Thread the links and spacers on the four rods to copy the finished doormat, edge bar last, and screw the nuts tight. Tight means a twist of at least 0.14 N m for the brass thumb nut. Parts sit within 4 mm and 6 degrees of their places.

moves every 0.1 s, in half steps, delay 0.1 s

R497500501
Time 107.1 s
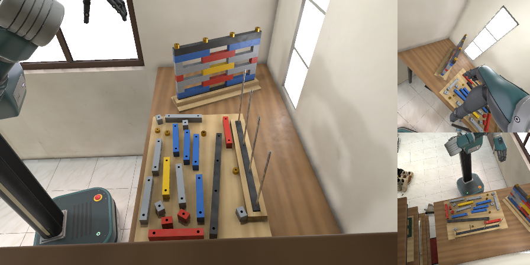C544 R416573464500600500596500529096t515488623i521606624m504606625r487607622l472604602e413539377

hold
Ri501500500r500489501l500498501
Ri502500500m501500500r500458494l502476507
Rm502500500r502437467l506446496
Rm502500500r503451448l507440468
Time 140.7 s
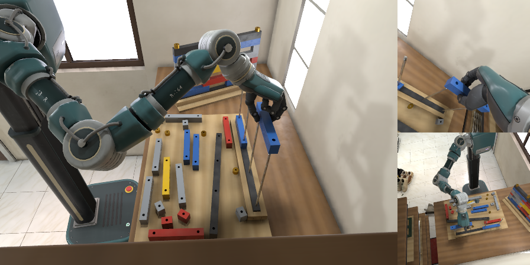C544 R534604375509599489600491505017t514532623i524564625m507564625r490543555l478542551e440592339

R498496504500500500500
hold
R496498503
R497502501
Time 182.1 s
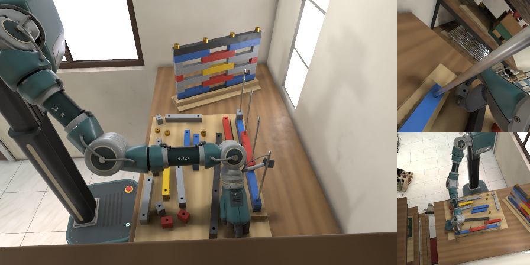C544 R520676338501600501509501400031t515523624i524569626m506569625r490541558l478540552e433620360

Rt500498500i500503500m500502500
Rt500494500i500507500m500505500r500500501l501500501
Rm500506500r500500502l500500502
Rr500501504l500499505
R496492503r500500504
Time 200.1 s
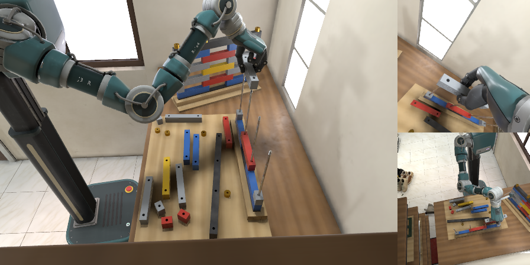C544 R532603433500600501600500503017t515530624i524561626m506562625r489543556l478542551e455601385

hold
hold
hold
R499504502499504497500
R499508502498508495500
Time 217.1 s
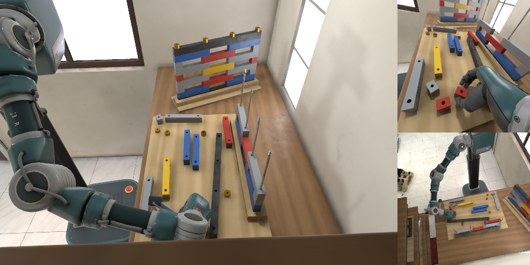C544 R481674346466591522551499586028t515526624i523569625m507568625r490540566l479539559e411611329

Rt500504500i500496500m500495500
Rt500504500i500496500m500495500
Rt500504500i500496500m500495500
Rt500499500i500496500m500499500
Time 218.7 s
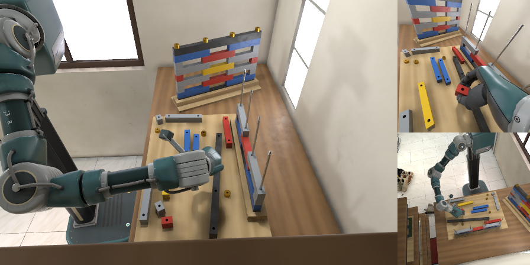C544 R492645374473591530573500568017t516531624i523563625m506562625r491541558l479540552e409606325

R533438594500528500500r499501499l500501499
R533438594500528500500
R533438594501528498500
R533438594501528498500r500501499l500501499
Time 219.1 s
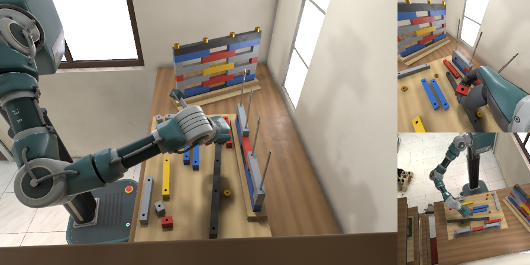C544 R500633394479591535585500552017t516531624i523563625m506562625r490542557l478541552e417607330

R533438594500526500500
R533440594500526500500
R533440594500528500500
R532440595501528498500
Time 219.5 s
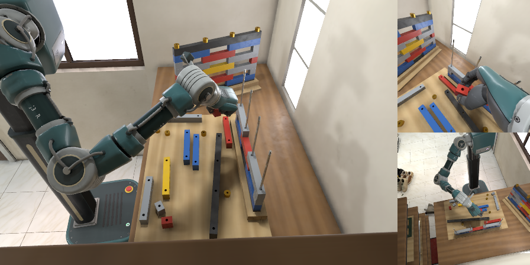C544 R508620413486591539594500535017t516531624i523563625m506562625r490542556l478542551e430608340

R532438595501528498500
R533438594500528500500
R534440592500528500500
R535446586500528500500
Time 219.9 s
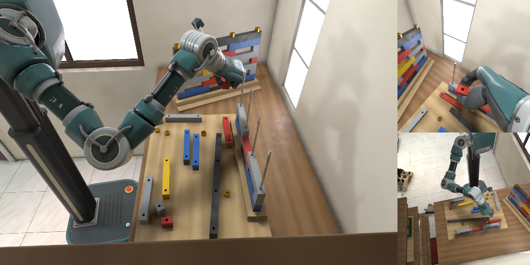C544 R515608432493591541599500516017t516531624i523563625m506562625r490542556l478542551e444606356

R538454576500526500500
R550466559501516498500
R562482541499506497500
R555502521
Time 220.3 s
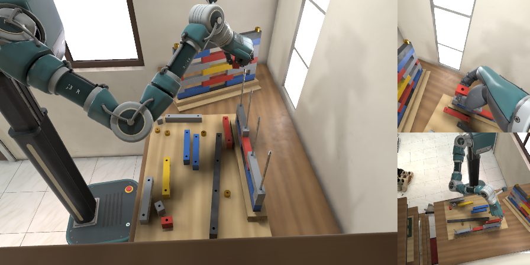C544 R526601444498591541600500504017t516531624i523563625m506562625r490542556l478542551e453601371

R536514509
R515512502
hold
hold
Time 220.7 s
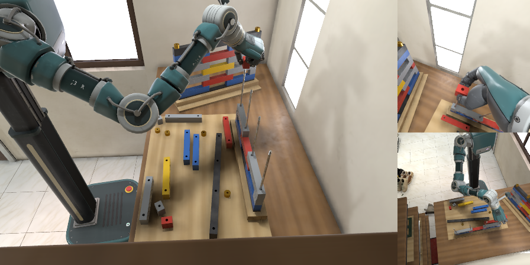C544 R532603445499591541600500504017t516531624i523563625m506562625r490542556l478542551e454600373

R497500501
R497500501
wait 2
R495500502
hold
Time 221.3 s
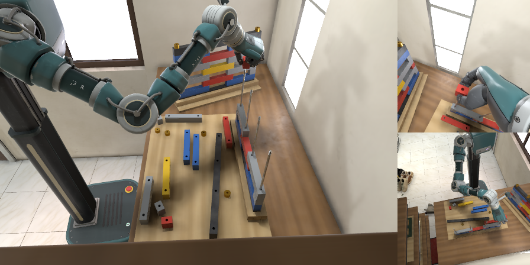C544 R532603445499591541600499504017t516531624i523563625m506562625r490542556l478542551e454600373

hold
hold
R499504502504498497500
R499510502506496494500
R497514501505496496500
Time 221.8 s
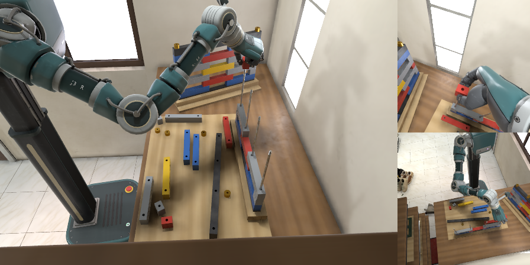C544 R532604445500590543600498505017t516531624i523563625m506562625r490542556l478542551e453601372

R497512501
R497514501
R497516501
R496518503
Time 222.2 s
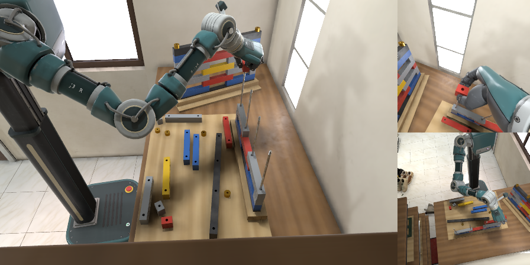C544 R532607445500590544600497506017t516531624i523563625m506562625r490542556l478542551e452603372

R497516501
hold
R497502501
hold
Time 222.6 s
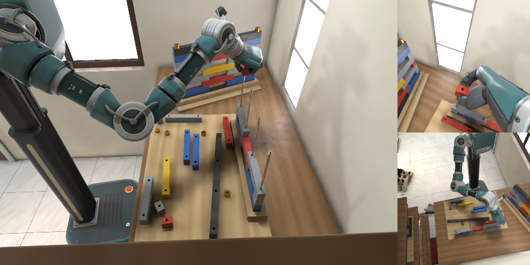C544 R532610445500590544600497506017t516531624i523563625m506562625r490542556l478542551e451604372

hold
R496518503t500515495i499492497m499492497r500501500
R496542503
R496570503
R497582501
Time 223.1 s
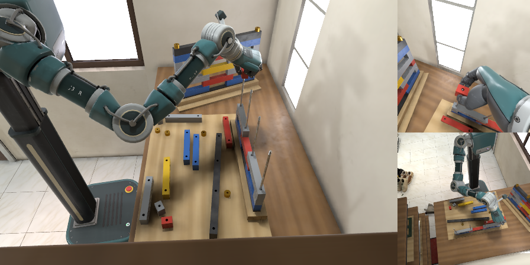C544 R532616445500590544600497506017t515530624i523563625m506562625r490543556l478542551e449608371

R497594501
R497596501e477532496
R496588503
R497574501499500497500
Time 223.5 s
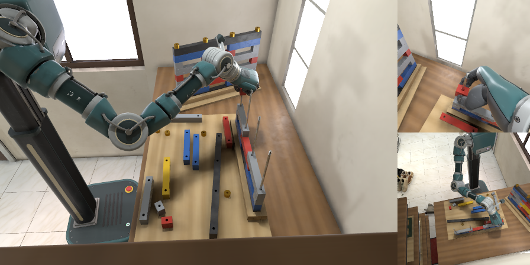C544 R532635445500590544600497506017t515530624i523563625m506562625r490543556l478542551e444615371

R496552503
R496536503t501512497i499494498m500494498
R497516501500500500500t500504499i500498499m500498499
R497508501t500499500i500501500m500501500
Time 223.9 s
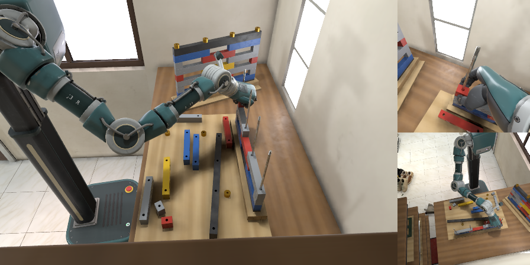C544 R532645445501590544600496506017t515530624i523563625m506562626r490543556l478542551e441618371

Rt500499500i500501500m500501500
Rt500498500i500502500m500502500
Rt500498500i500502500m500502500
Rt500494500i500505500m500507500r500499501l500499501
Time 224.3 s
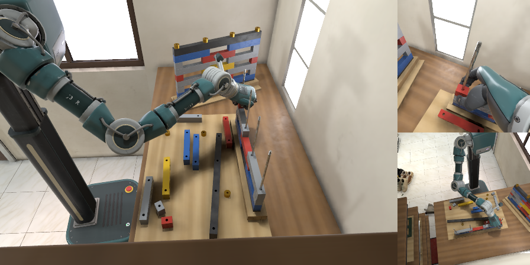C544 R532646445500590544600496506022t515528624i524565625m506565626r490543556l478542551e441618372

Rt500495500r500500503
Rt500497500r500499504l501498505
Ri500502500r500499503l501499504
R498496504r500497504l501499506
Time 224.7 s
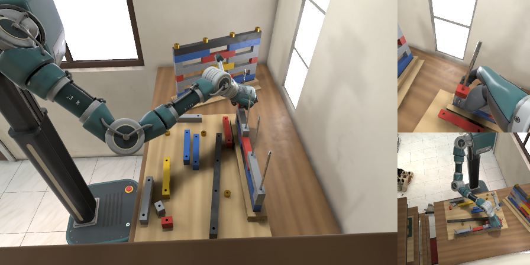C544 R532646445500590544600496506032t515523624i524570625m506571626r490542560l479540554e441618372

Rr500498504
Rr500498503l500499503
Rr500500502
Rr500500502l500500501
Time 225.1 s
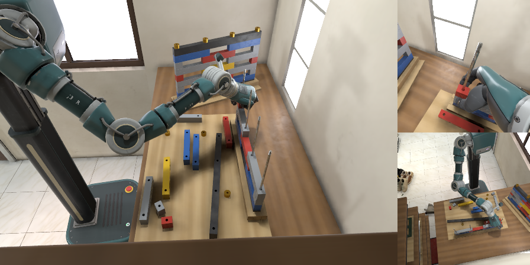C544 R532645446500590544600496506033t515523624i524571625m506571626r490540564l479539559e442618372

R498488495
R498472487
R497462480493500501500
R497468480481502501500
R498474483470504501500
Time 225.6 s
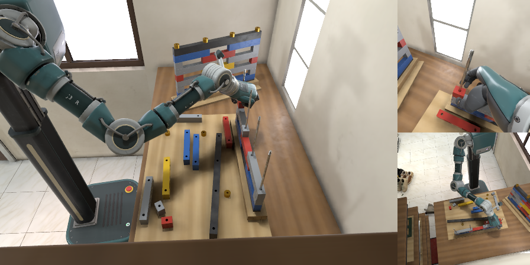C544 R532640442500591541600497506033t515523624i524571625m506571626r490540566l479539560e443615370

R500478484463504500500
R490478485463504500500
R473482483467504502500
R444484485476502503500
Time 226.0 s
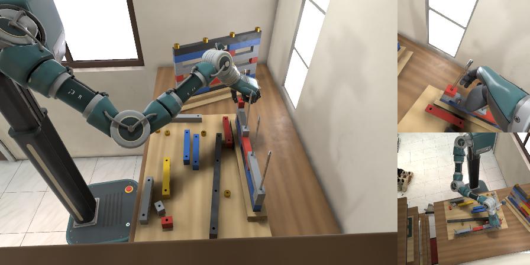C544 R530637438500598518600499504033t515523624i524571625m506571626r490540566l479539560e447610371

R415488488e480508462
R396496481e463518443
R394504464497498501500e454520431
R403514444e447516423
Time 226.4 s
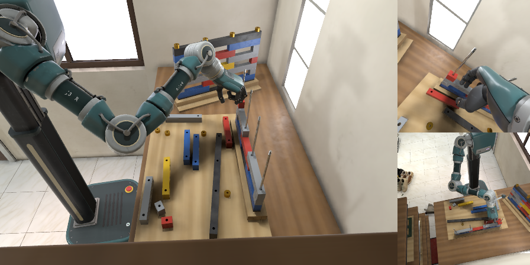C544 R513635433500600510600499503033t515523624i524571625m506571626r490540566l479539560e441613361

R412520431497498501500
R419524423497498501500
R422524423495498502500
R422526423495498502500
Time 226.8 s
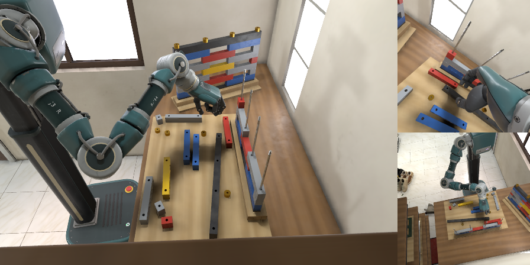C544 R496639419501600507600499504033t515523624i524571625m506571626r490540566l479539560e427614343

R422524423496498500500
R421524420496498500500
R423524421496498500500
R423528423495498502500e427418416
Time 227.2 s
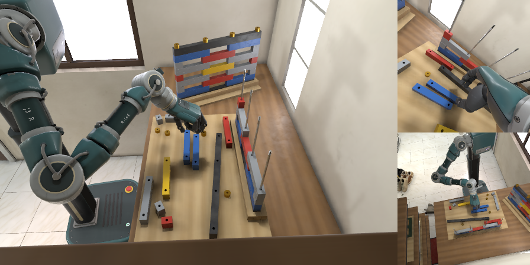C544 R480644402501600504600499505033t515523624i524571625m506571626r490540566l479539560e411605325

R426536427495498502500
R436552437
R449572451497498501500
R466578470
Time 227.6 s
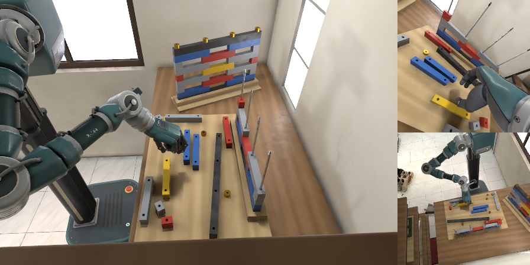C544 R466654388501600501600499507033t515523624i524571625m506571626r490540566l479539560e399590314

R483568486
R495544497
R497520501
hold
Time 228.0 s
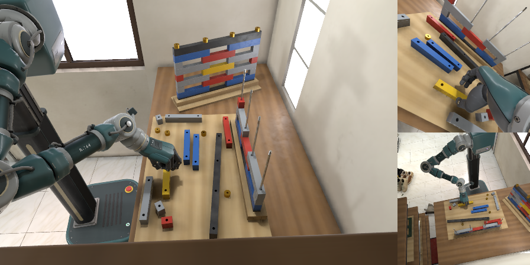C544 R463666385500600501600500507033t515523624i524571625m506571626r490540566l479539560e397593314

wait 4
R499500502
hold
R499500502
hold
hold
R499512502
R499528502
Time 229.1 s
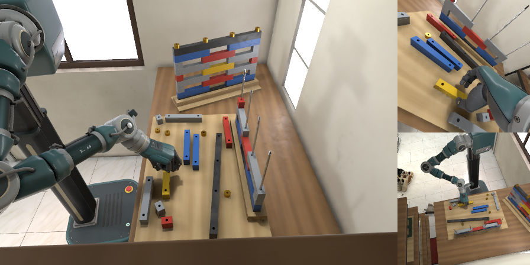C544 R463666384500600501600500507033t515523624i524571625m506571626r490540566l479539560e397594314

R499540502
R499542502t500502500i500499500m500496499
R496534503t500504500i500497500m500494499
R496522503t500504500m500495500
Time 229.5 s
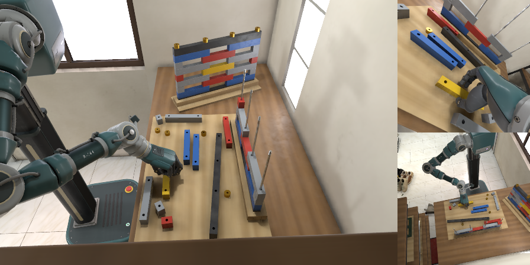C544 R464674384500600501600500507031t515524624i524570625m506569625r490540566l479539560e395599316

R499510502t500504500i500497500m500496500
Rt500504500i500497500m500496500
Rt500504500i500497500m500495500
Rt500499500i500497500m500496500
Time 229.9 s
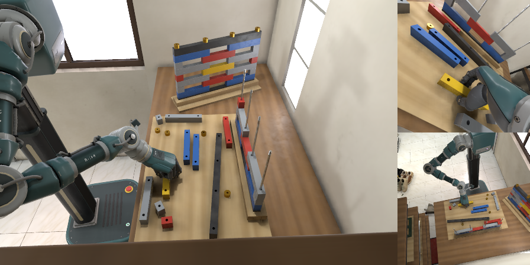C544 R464677384500600501600500507022t515528624i524566625m506563625r490540566l479539560e395600317

Ri500497501m500501500
Ri500497501
R497496501i500495500
R497480501i500493500
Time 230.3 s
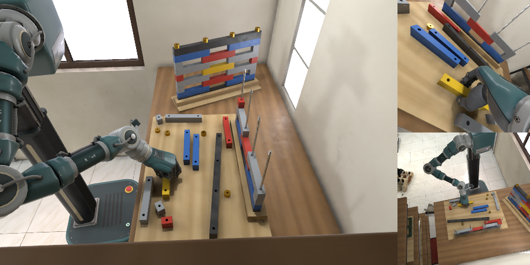C544 R464676384500600501600500507021t515527624i524563626m506564625r490540566l479539560e395600317

R499458502t500504499i500497499m500498499
R511434506t501512497i499496498m500495498r500501498l500500498
R522416510t502519495i499494497m500492497r500500497l501500497
R544410515500502500500t502518495i498492497r500500497
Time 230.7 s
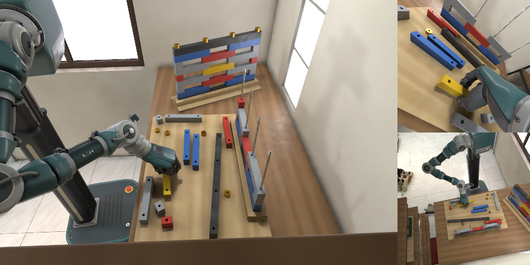C544 R465667385500600501600500507018t515528624i524561626m506562625r490540564l479539558e397595315

R560410519i498491497m500492497r500500497l501501497e541494509
R572412523r500500497e549508518
R574414523r500500497l500500498e553514525
R573416524500502500500r500500497l500500498e556520531
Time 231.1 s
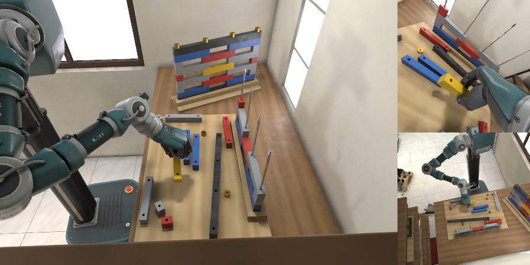C544 R478649388500600501600500506017t515529624i523561625m507562625r490540561l479540555e407596318

R573414524
R573414524r500501498l500501498
R573414524
R573416524
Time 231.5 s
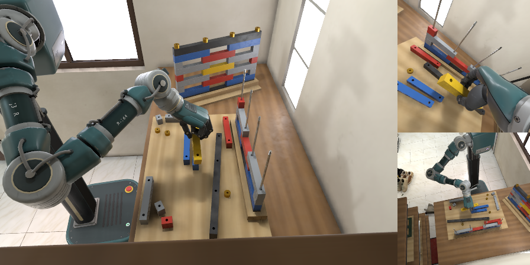C544 R493631393500600501600500505017t515529624i523561625m507562625r491541558l479540553e421600327

R573416524501502498500r499501499l500501499
R572414523
R572414523498502499500
R577418522498502499500i499491497r500501499
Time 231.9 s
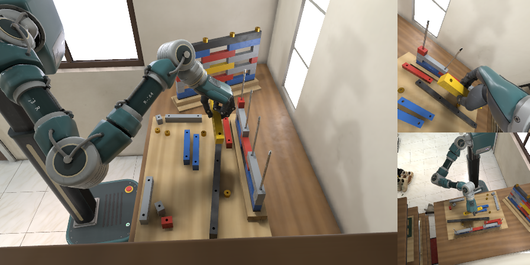C544 R509614397500600501600500505017t515529624i523561625m507562625r490541557l478542552e436597339

R581428522
R582450518
R576474512
R556500506
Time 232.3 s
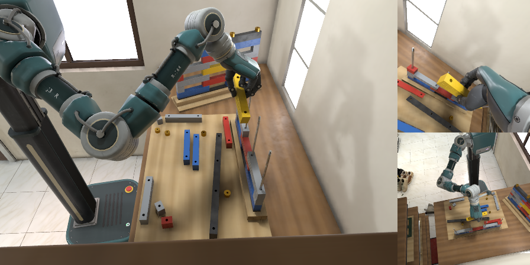C544 R526601401500600501600500504017t515529624i524561625m507562625r490542556l478542551e449591350

R535514503
R513514501
hold
hold
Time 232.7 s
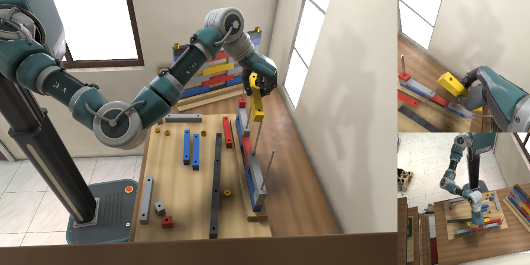C544 R533603401500600501600500504017t516529624i524561625m507561624r490542556l478542551e450591353

hold
R499498502
hold
R498492504
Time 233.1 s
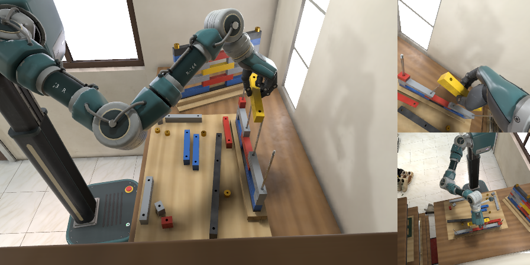C544 R533603401500600501600500504017t516529624i524561625m507561624r490542556l478542551e450591353

R496480503
R498478504496500498500
R498488504489498496500
R499502506480498496500
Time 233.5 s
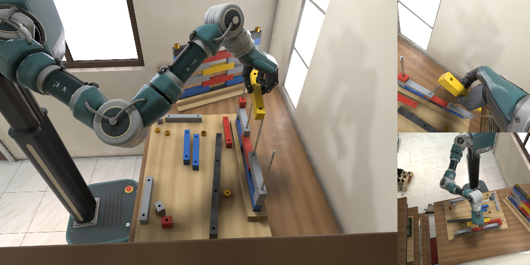C544 R533600401502600497600499504017t516529624i524561625m507561624r490542556l478542551e451590354

R501510507473498494500e507490508
R500510509476498494500
R499506506481498494500
R498504504489498496500
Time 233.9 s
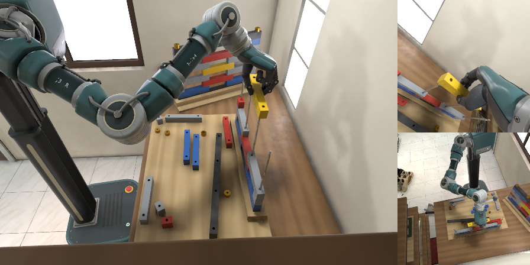C544 R534603402506598481600495506017t516529624i524561625m507561625r490542556l478542551e452588355

R499502502492500498500
R496502503
R496500503
hold
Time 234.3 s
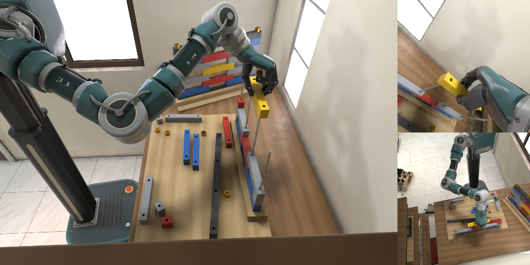C544 R534603402506597478600495506017t516529624i524561625m507561625r490542556l478542551e452589356

Rt499517495i499492497r500501500
hold
hold
hold
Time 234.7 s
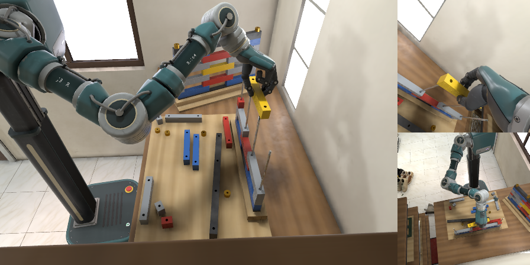C544 R534603402506597478600495506017t514529624i524560625m507562625r490543556l478542551e452589356

R496498503
hold
Rt502517495i498493498
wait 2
R495498502498504499500
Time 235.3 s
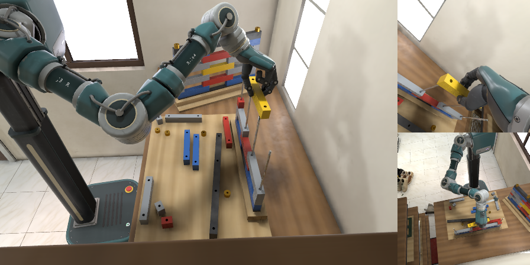C544 R534603402506597478600495506017t514529624i524561625m507562625r490543556l478542551e452589356

R495498502496508498500
R494498503496510495500
R494496503496510495500
R494498503496508498500
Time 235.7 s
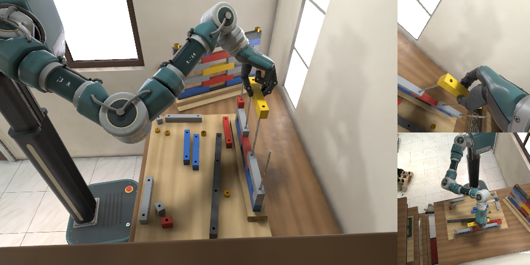C544 R534603402507597476600493501017t514529624i524561625m507562625r490543556l478542551e453589357

R496498503498506499500
hold
R497498501
hold
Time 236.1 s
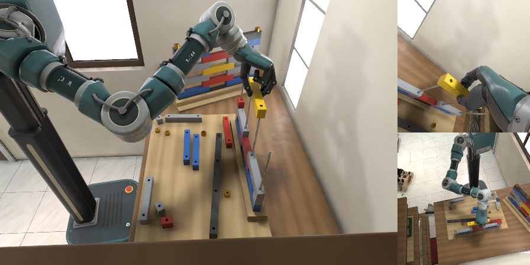C544 R533603402507596475600493497017t514529624i524561625m507562625r490543556l478542551e453589357

hold
R497500501500498500500
R497504501503494499500
R497508501
R496510503
R496512503
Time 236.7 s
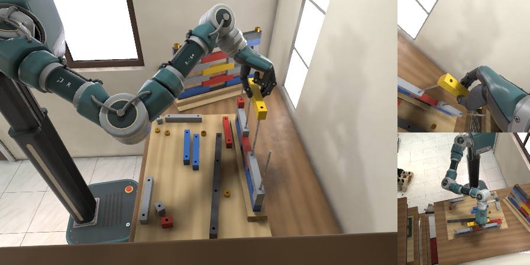C544 R533605402507597476600492500017t514529624i524561625m507562625r490543556l478542551e452590356

R496516503
R496516503t503517495
R496516503
hold
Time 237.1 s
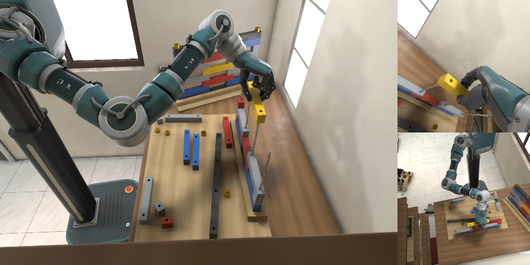C544 R533608402507597476600492500017t515529624i524561625m507562625r490543556l478542551e451592356

hold
hold
R497518501499498502500
R497540501
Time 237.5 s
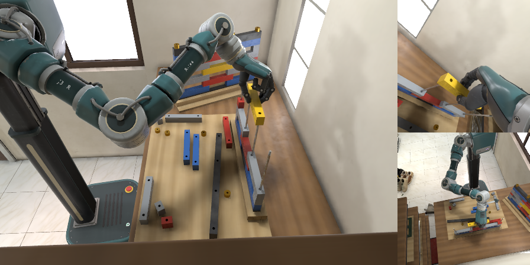C544 R533609402507597476600492500017t515529624i524561625m507562625r490543556l478542551e451592356

R498568499499498502500
R497582501
R497594501e481534494
R496594503e483532498
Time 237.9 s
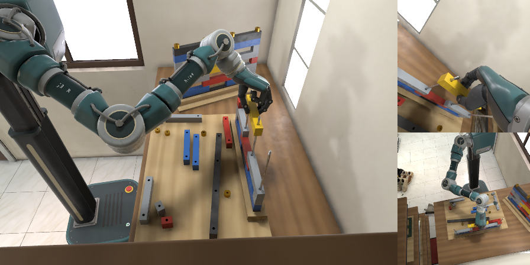C544 R533624402506597476600494501017t516529624i524561625m507562625r490543556l478542551e448599355

R497586501e484530500
R496574503
R496554503
R496534503t501513496i499494498m499494497
